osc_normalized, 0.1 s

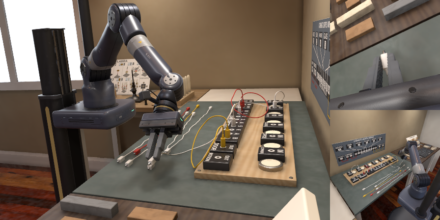R 516 -503 897, -3 -75 -66, -99 13 -10, 12. Base. Camera 815 -1194 1187, -34 91 -22, 94 33 -7

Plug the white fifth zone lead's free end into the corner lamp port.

[0.088, 0.060, 0.089, 0.084, -0.099, -0.101, 1.00, 0.000, 0.000, 0.000]
